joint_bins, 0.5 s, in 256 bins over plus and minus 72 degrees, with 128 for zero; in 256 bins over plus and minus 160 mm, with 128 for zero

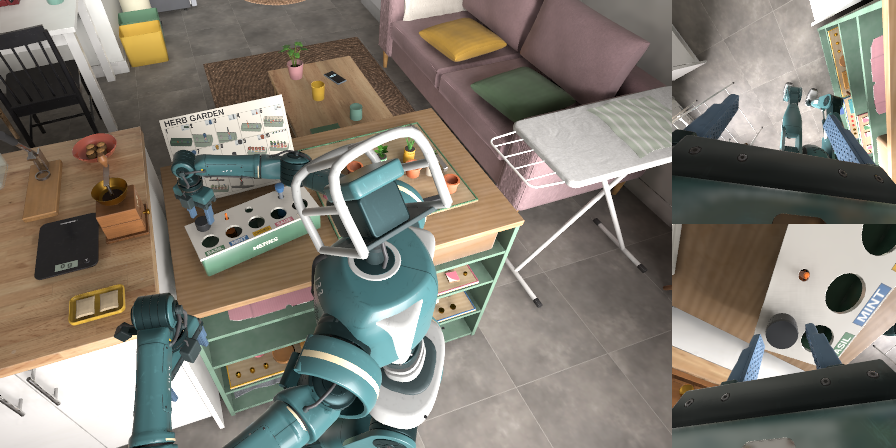R joints 80 24 -69 50 -108 97 120, 620 -239 142, 0 0 -100, -99 13 0, 54. L joints 113 64 -87 124 -68 103 -117, 340 250 295, 0 0 -100, 0 -100 0, 110. Torso joints 391. Base. Camera -82 537 1174, 22 -63 -75, -95 -31 -2

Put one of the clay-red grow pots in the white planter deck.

123 165 134 176 137 139 135 167 128 128 128 128 128 128 128 255 128 128 128 128
